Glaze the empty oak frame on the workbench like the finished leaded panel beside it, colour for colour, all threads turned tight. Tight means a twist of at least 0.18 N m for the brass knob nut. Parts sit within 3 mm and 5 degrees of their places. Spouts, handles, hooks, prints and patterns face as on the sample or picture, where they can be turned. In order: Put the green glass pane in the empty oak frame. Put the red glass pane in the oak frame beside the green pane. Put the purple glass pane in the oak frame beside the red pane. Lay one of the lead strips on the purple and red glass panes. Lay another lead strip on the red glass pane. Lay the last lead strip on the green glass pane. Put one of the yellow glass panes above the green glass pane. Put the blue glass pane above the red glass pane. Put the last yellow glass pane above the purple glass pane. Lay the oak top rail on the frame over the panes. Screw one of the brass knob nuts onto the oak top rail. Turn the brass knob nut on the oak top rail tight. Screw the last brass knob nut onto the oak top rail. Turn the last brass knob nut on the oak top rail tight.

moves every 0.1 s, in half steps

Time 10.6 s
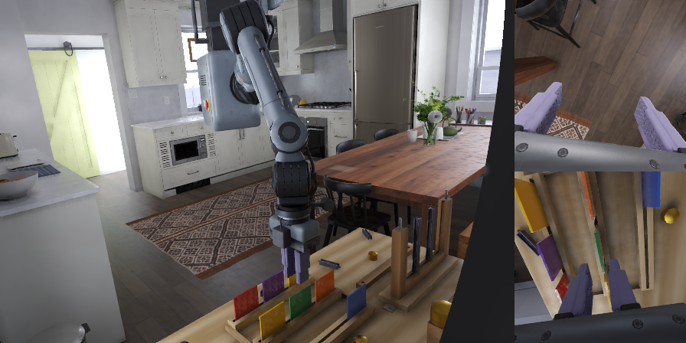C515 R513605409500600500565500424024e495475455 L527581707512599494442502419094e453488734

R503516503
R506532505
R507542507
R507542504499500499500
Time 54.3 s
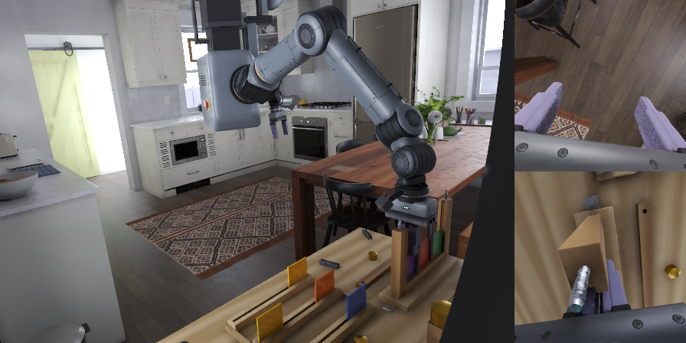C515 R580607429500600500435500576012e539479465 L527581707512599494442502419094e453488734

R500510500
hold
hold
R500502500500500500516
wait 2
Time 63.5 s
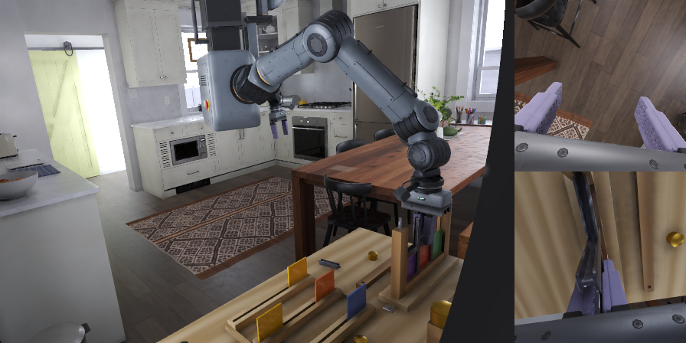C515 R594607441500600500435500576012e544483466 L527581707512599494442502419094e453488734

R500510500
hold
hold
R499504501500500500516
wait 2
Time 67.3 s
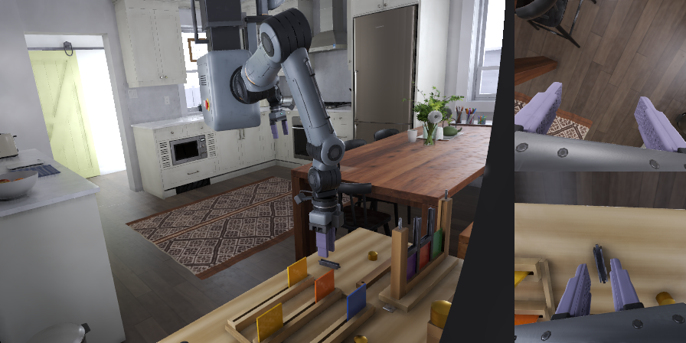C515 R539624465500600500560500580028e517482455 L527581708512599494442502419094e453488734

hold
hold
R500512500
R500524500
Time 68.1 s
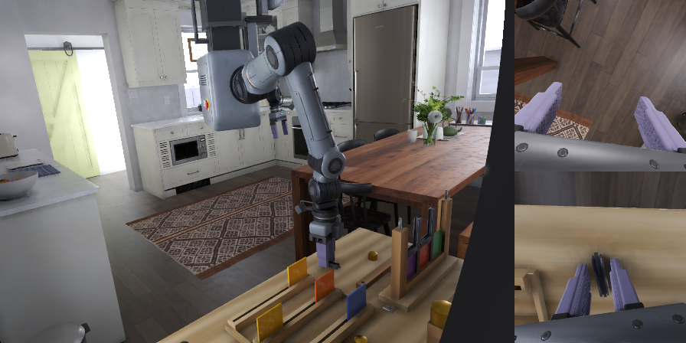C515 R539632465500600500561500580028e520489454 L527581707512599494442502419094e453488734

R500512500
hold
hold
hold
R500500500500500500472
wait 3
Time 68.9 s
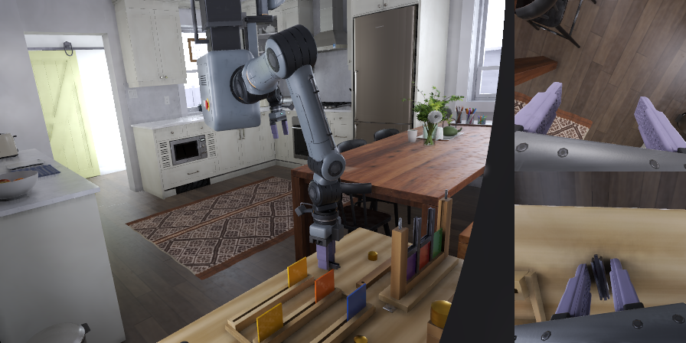C515 R539633465500600500561500580028e520490453 L527581707512599494442502419094e453488734

hold
hold
hold
hold
R501492499
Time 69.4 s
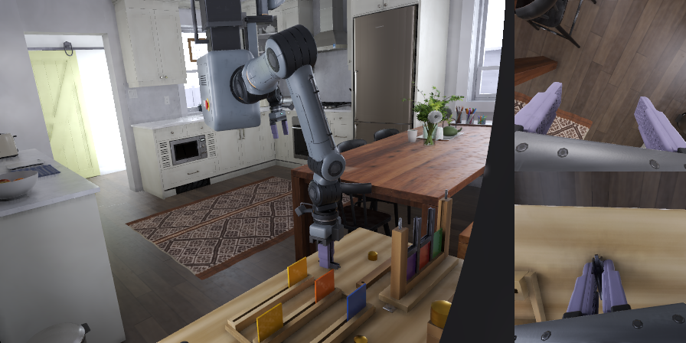C515 R539633465500600500561500580012e520490453 L527581707512599494442502419094e453488734

R503476500500498500500
R515462498500490500500
R534456493500480500500
R548454489500472500500
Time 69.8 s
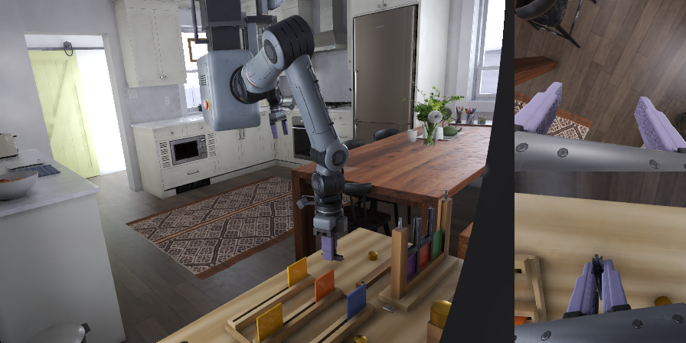C515 R542625464500600500554500584012e519485454 L527581707512599494442502419094e453488734

R556450489500466500500
R559448488500464500500
R560446487500464500500
R560448487500464500500
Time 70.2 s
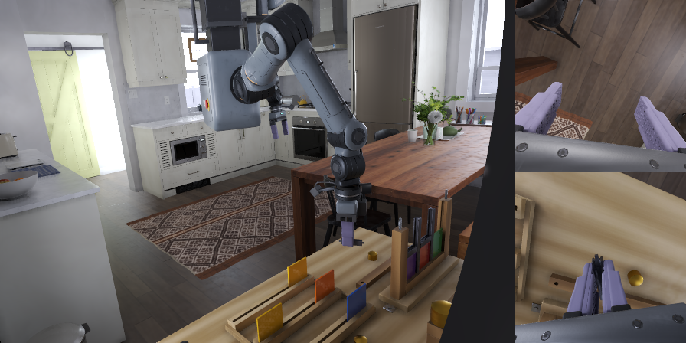C515 R555614462500600500530500595012e518479456 L527581707512599494442502419094e453488734

R560448487500464500500
R559448488500464500500
R559446486500464500500
R559448486500464500500
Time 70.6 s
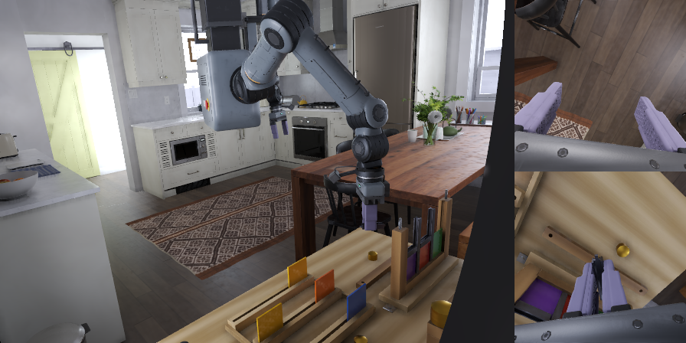C515 R568602459500600500503500600012e519475458 L527581707512599494442502419094e453488734

R559448488500464500500
R559448488500464500500
R559448488499464501500
R559448488500464500500e528486517
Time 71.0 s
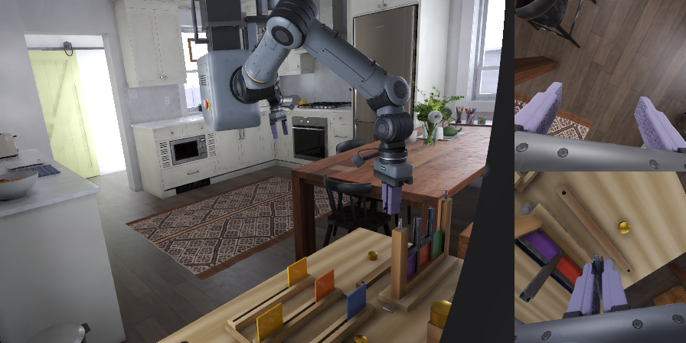C515 R581591456500600500475500597012e523473460 L527581707512599494442502419094e453488734

R560450487500464500500
R562458485500464500500
R567470485500464500500
R566484487500466500500
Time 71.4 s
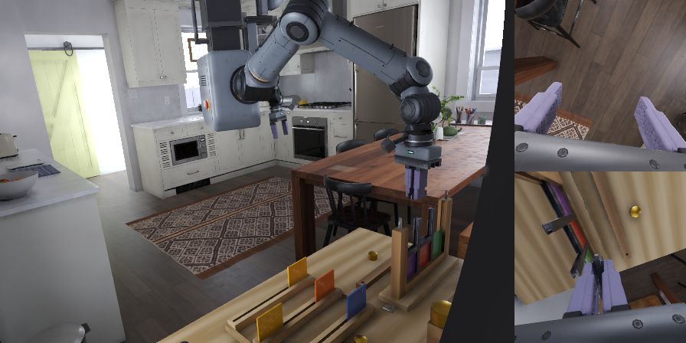C515 R595582453499600500449499586012e531472464 L527581707512599494442502419094e453488734

R562498488499470499500
R546510490499478499500
R527520494500488500500
R511520497
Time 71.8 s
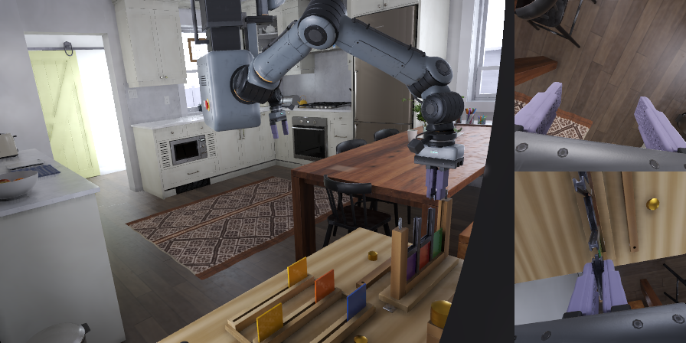C515 R605583451499600500435499576012e541475468 L527581707512599494442502419094e453488734

R504510498
R501502499500500497500
hold
R499500501500500500500
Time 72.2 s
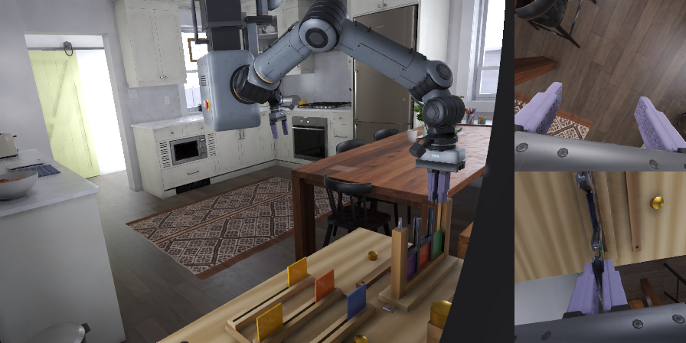C515 R606585451500600500435500576012e541476468 L527581707512599494442502419094e453488734

R500504500
R499510499
R499516499
R500520500
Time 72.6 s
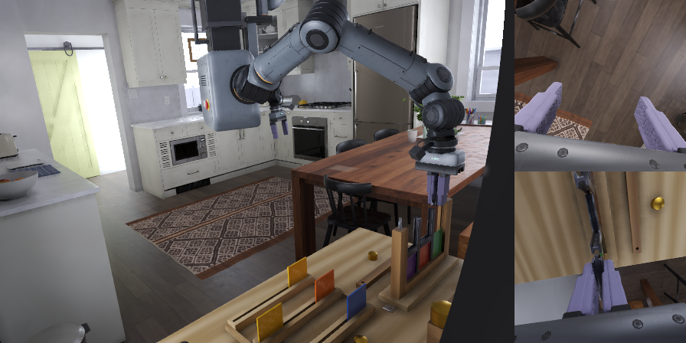C515 R605587451500600500435500576012e542477467 L527581707512599494442502419094e452488734

R501528499
R501538499
R500550500
R500558500e520530502
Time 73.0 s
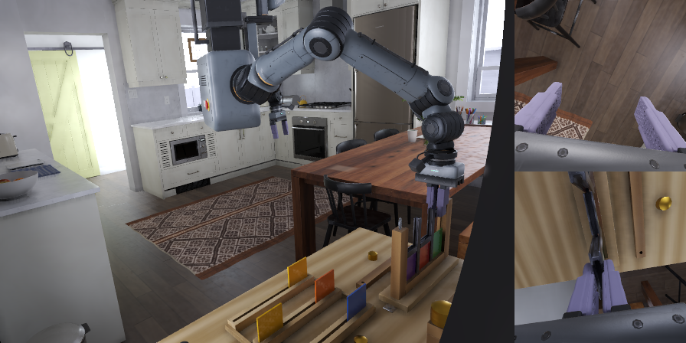C515 R606595451500600500435500576012e544482467 L527581707512599494442502419094e453488734

R500556500
R500546500
R500534500
R500524500
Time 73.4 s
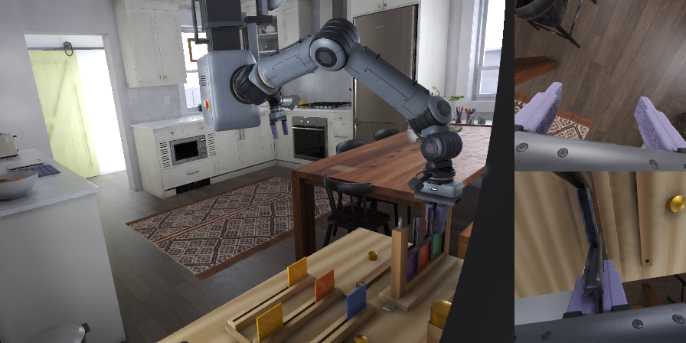C515 R605606451500600500435500576012e547488467 L527581707512599494442502419094e453488734

R500514500
hold
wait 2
R500502500500500500513
hold
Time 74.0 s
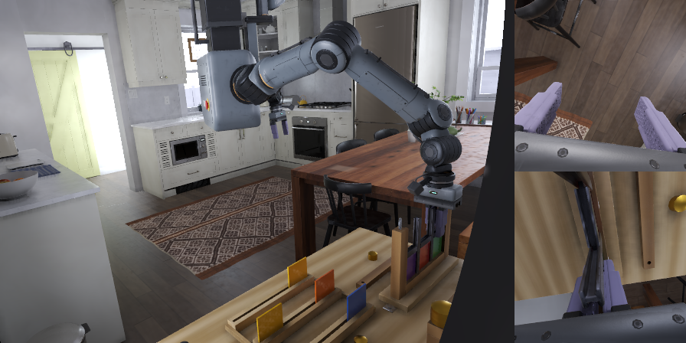C515 R606607451500600500435500576012e548489467 L527581707512599494442502419094e453488734

hold
hold
hold
hold
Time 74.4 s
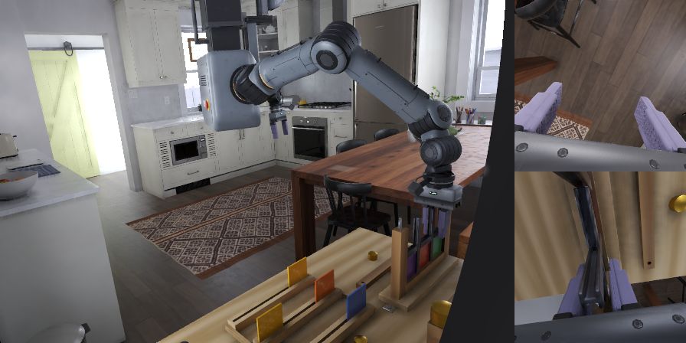C515 R606608451500600500435500576025e548489467 L527581707512599494442502419094e453488734

R500490500
R500472500
R500450500
R500428500
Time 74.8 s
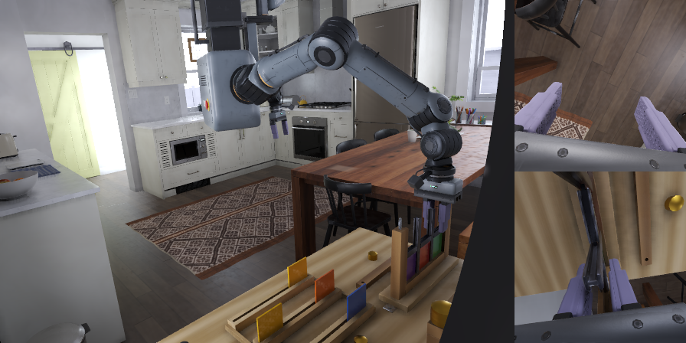C515 R605602451500600500435500576025e546486467 L527581708512599494442502419094e452488734

R494414500499500501500
R481412497499500504500
R454432494496500507500e466444505
R421464489492500512500e459450501
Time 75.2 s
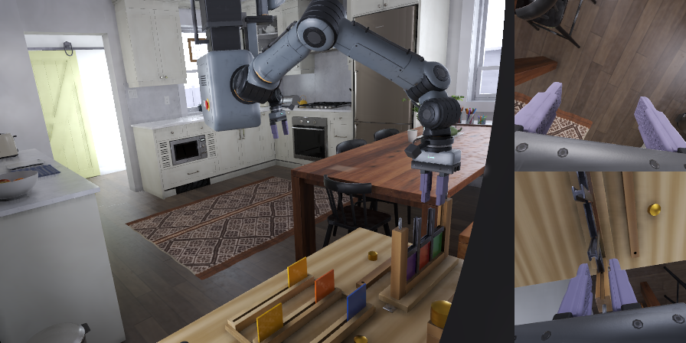C515 R601584450498600498435500576025e539474467 L527581707512599494442502419094e452488734

R400488486488500513500e456458498
R394498486488500513500e456462498
R394498486491500513500e459464501
R394498486491500513500e463466505
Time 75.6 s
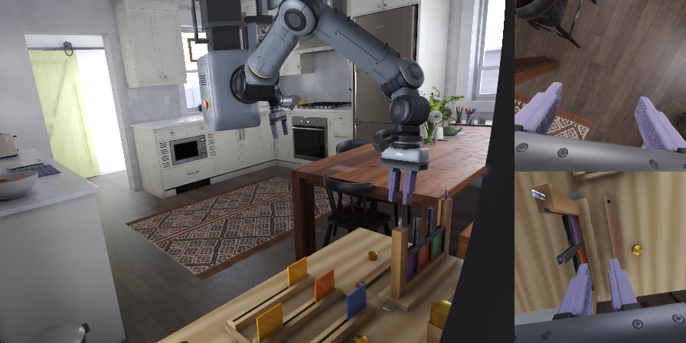C515 R578582447488599490435500576025e529465467 L527581707512599494442502419094e453488734

R393502484489500515500e468468509
R394506486489500515500e474470511
R396510487488500513500
R397518486488500513500
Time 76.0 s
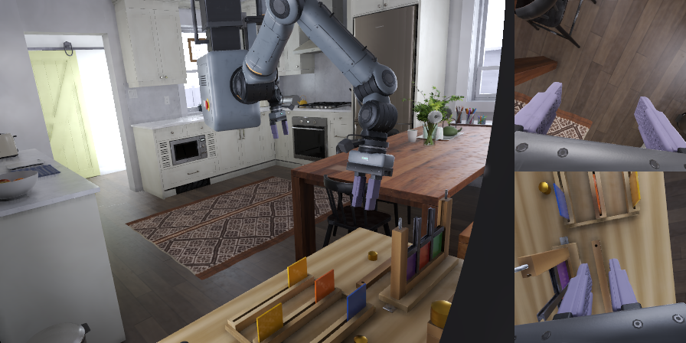C515 R555584444479596482435500576025e522459469 L527581707512599494442502419094e452488734

R400528486489500515500
R404536487489500515500
R409546488488500513500
R410554489488500513500
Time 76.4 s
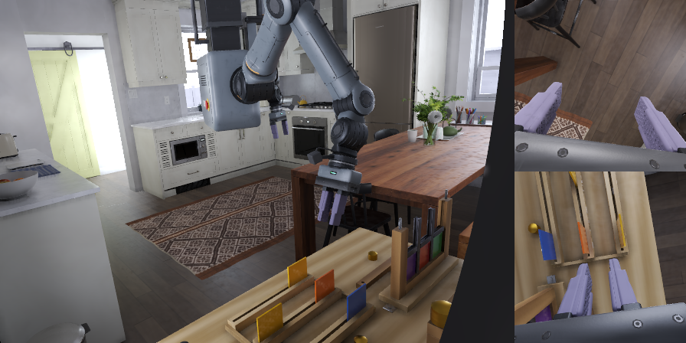C515 R534592441469591473435500576025e522461467 L527581707512599494442502419094e453488734

R416556489489500512500
R424556488489500512500
R437548492491500510500
R456534495493500507500
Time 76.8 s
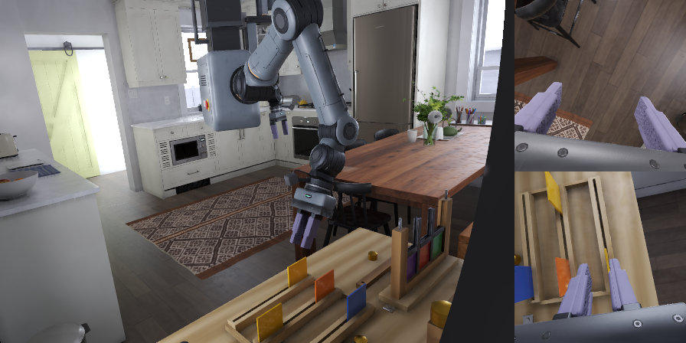C515 R517603439461586467435500576025e526471462 L527581707512599494442502419094e453488734

R476520494
R491508498499500501500
hold
hold
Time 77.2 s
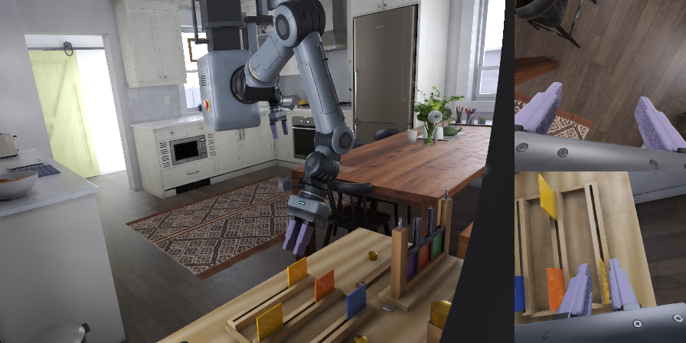C515 R514606438460585465435500576025e526474461 L527581707512599494442502419094e453488734

hold
R500516500
R500532500
R500536500
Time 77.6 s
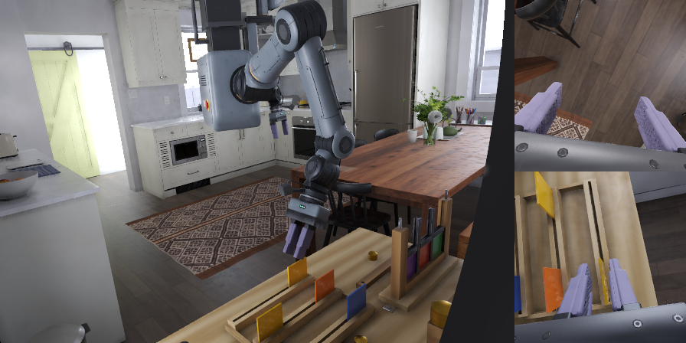C515 R513610438459585465435500576025e527478460 L527581707512599494442502419094e453488734

R501534499
R500532500
R500526500
R500514500
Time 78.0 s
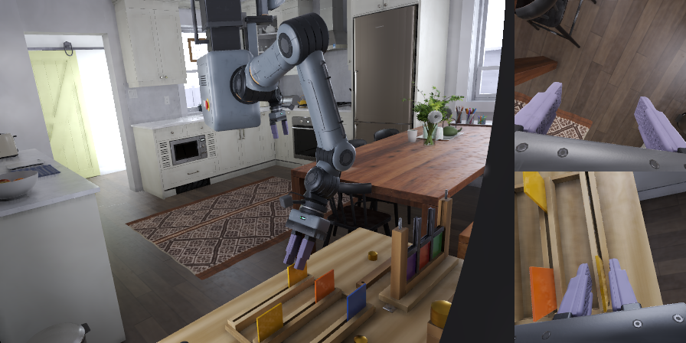C515 R513616438459585465435500576025e527484457 L527581708512599494442502419094e453488734

hold
R500500500
hold
R500500500500500500475
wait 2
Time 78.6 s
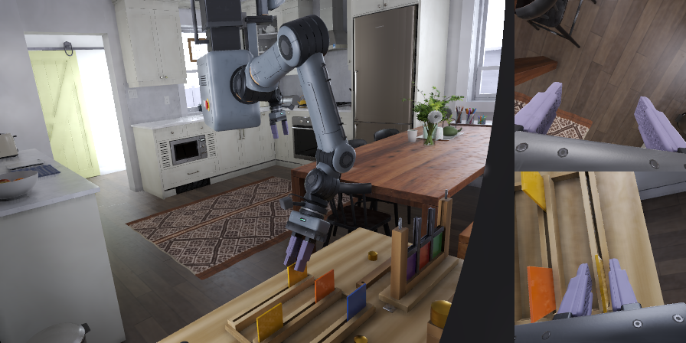C515 R513617438459585465435500576025e527485457 L527581707512599494442502419094e453488734

hold
hold
hold
R500498500
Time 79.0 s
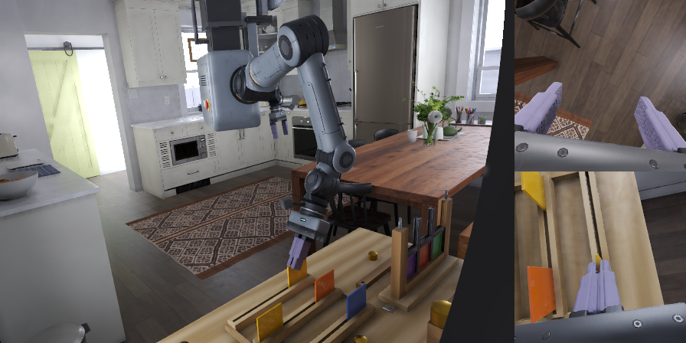C515 R513617438459585465435500576003e527485457 L527581707512599494442502419094e453488734

R500484500
R506468500
R523460502
R543458506
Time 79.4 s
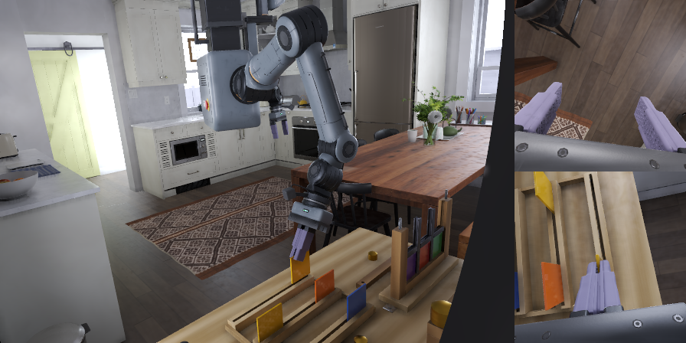C515 R517610438460585465435500576003e527480459 L527581707512599494442502419094e453488734

R563454508
R577450510e508476512
R584448511
R584448511
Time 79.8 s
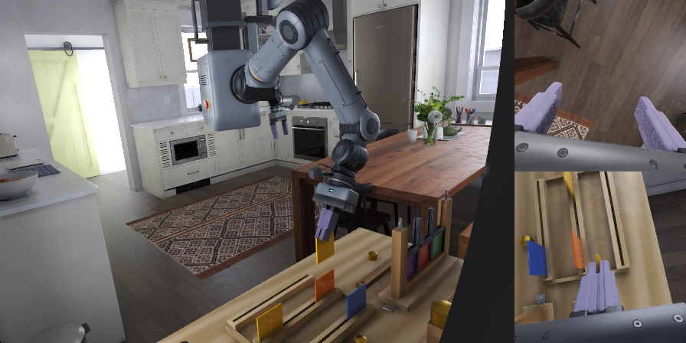C515 R534599441460585465435500576003e528475461 L527581707512599494442502419094e453488734

R584448511
R585448510
R585448510e531490520
R583450510e546476536
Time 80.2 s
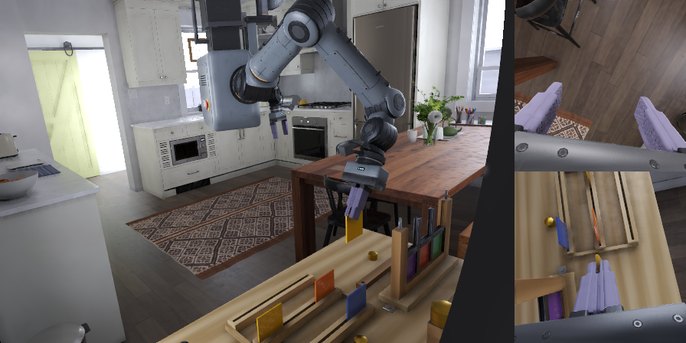C515 R553587443459585465435500576003e532473464 L527581707512599494442502419094e453488734

R584448511e556468548
R586448512e554474548
R584450511e554476554
R584450511e556476561
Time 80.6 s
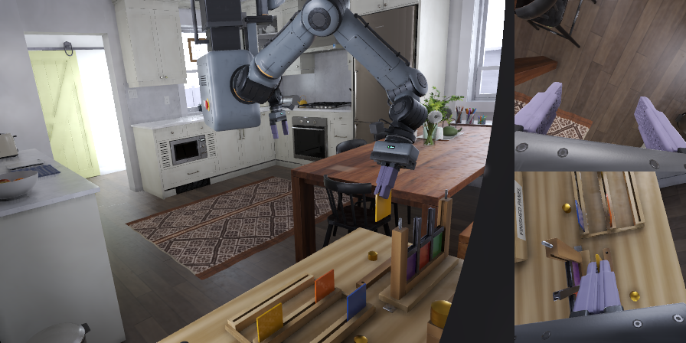C515 R571576445459584465435500576003e544467475 L527581707512599494442502419094e453488734

R587450511e554484559
R590454511e554498557
R591466509
R593478511
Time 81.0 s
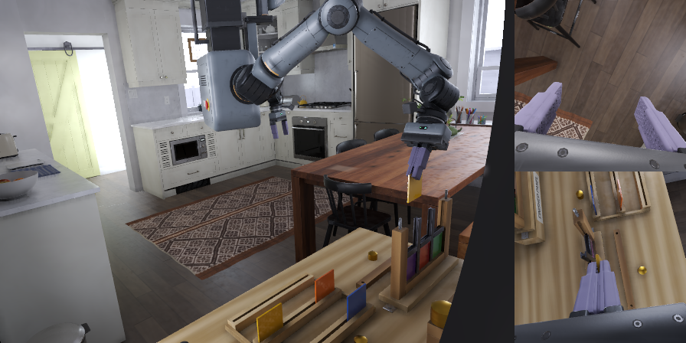C515 R591567448459585466435500576003e557466488 L527581707512599494442502419094e453488734

R587492511
R574504510
R546516506
R521524503
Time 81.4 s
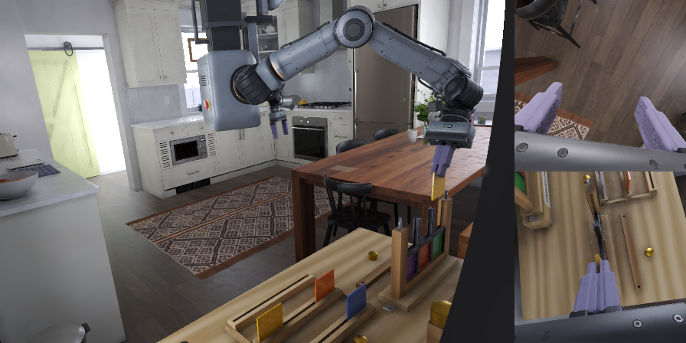C515 R604569450459584465435500576003e568475498 L527581708512599494442502419094e453488734

R506516500
hold
hold
hold
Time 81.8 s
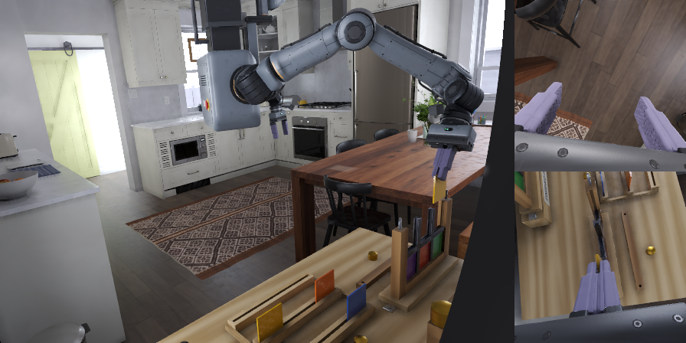C515 R605570450460585465435500576003e569477498 L527581707512599494442502419094e453488734

R497510500
R497520500
R499524499
R500528500
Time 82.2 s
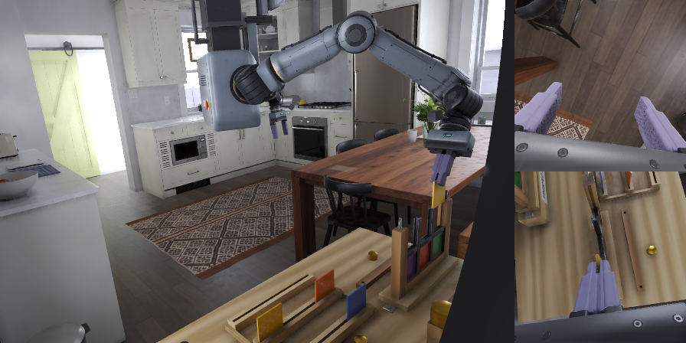C515 R604574450459585465435500576003e570478498 L527581707512599494442502419094e453488734

R500544500
R500558500
R500560500
R500552500
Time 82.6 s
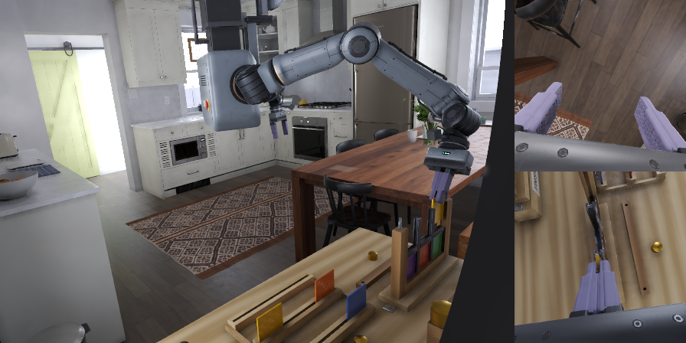C515 R604586450459584465435500576003e572485497 L527581708512599494442502419094e453488734

R500538500
R500524500
R500512500
hold
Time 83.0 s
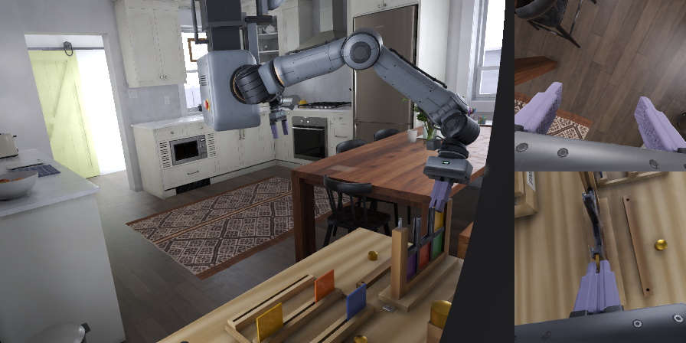C515 R604591450459585465435500576003e573489497 L527581707512599494442502419094e453488734

hold
hold
R500500500500500500521
hold
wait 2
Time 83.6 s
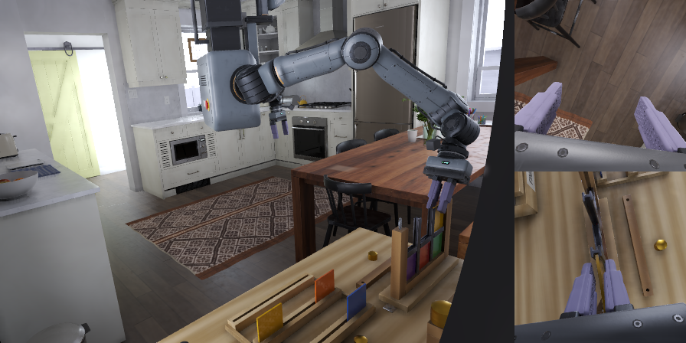C515 R604591450459585465435500576023e573489497 L527581707512599494442502419094e453488734

hold
hold
R500490500
R500474500
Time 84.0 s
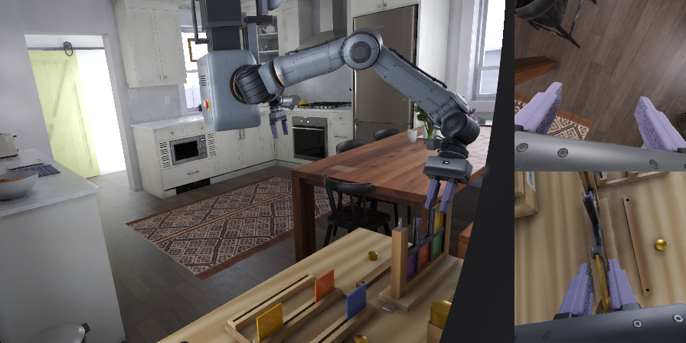C515 R604590450459585465435500576024e573489497 L527581708512599494442502419094e453488734

R497456497
R488444492
R474436482501500499500
R454432467503500497500
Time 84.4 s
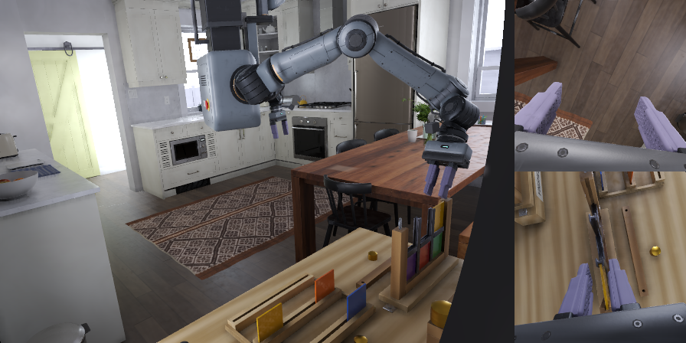C515 R602579448460585466435500576024e568479494 L527581708512599494442502419094e452488734

R437446454503500497500
R425472446503500497500
R418492442504500498500
R415500442504500498500
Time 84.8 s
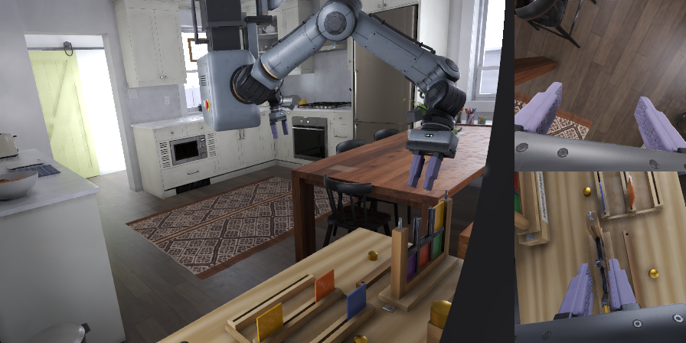C515 R586571437463587468435500576024e552470480 L527581707512599494442502419094e452488734

R415504442503500497500
R416508441503500497500
R418518442503500497500
R421530445503500497500
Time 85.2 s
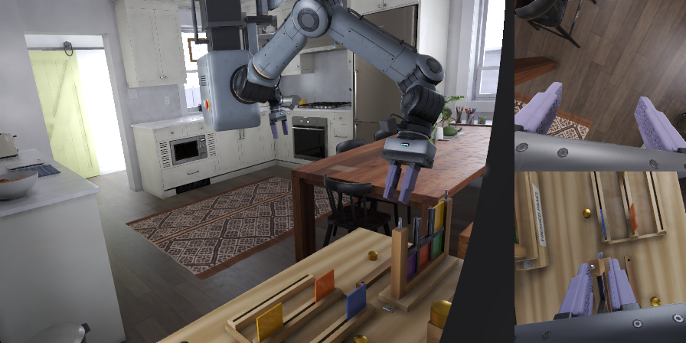C515 R567573424465589470435500576024e537468469 L527581707512599494442502419094e452488734

R425544449504500496500
R432558453e466516475
R438570458503500497500e480526477
R447578463501500496500
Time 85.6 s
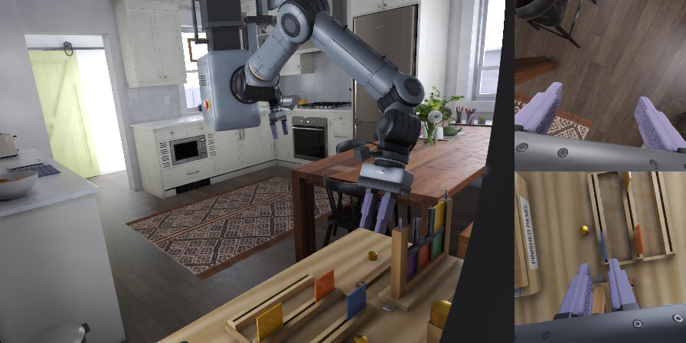C515 R552586413467590473435499576024e529472463 L527581707512599494442502419094e452488734

R454582467503500494500
R460582472
R468570476503500497500
R476550484
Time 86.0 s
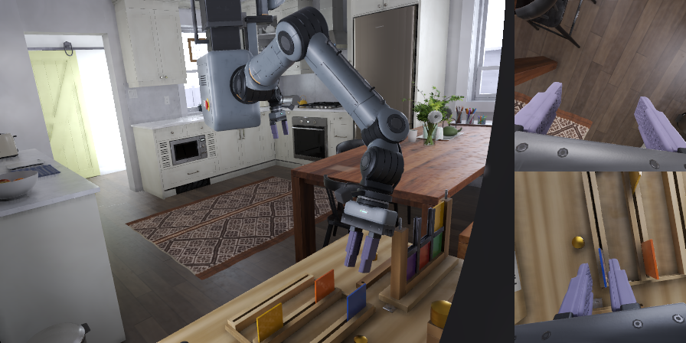C515 R543603407470592475435499576024e527482458 L527581708512599494442502419094e453488734

R487526491
R496510496
hold
hold
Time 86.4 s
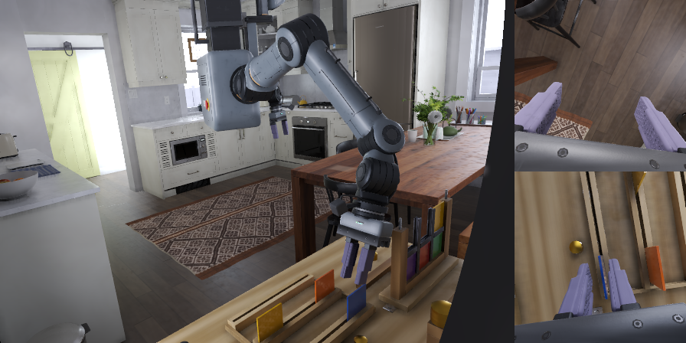C515 R541607406470592475435500576024e527485457 L527581707512599494442502419094e453488734

hold
R500514500
R500530497
R499538499
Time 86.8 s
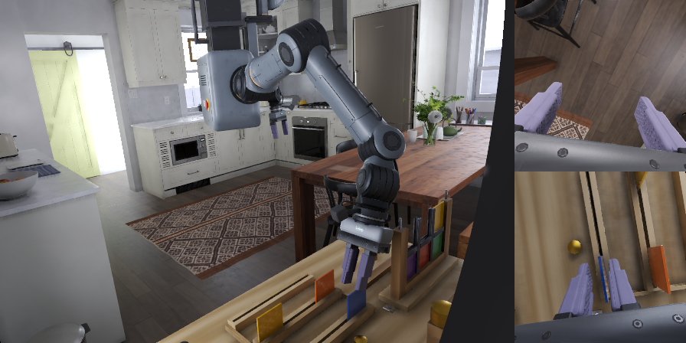C515 R541611405470592475435499576024e527488456 L527581707512599494442502419094e453488734

R500534500
R500532500
R500526500
R500516500
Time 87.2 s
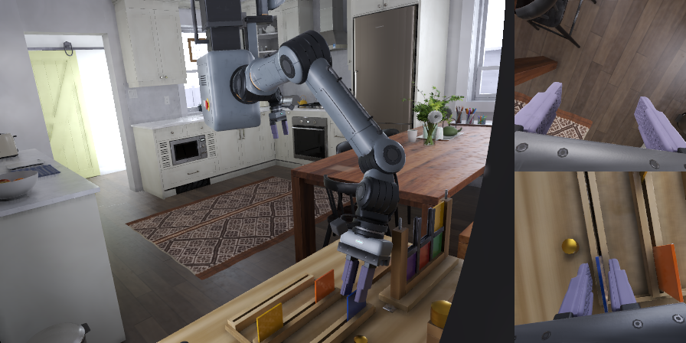C515 R541617406470592475435499576024e527494455 L527581708512599494442502419094e453488734

hold
hold
hold
R500500500500500500476
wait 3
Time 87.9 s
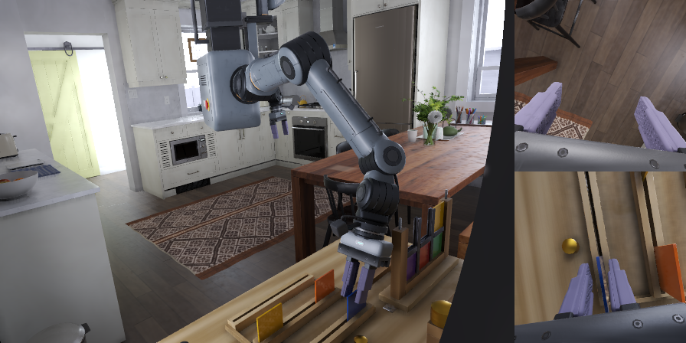C515 R541617405470592475435500576017e527495455 L527581707512599494442502419094e453488734

hold
hold
R500496500
R500480500
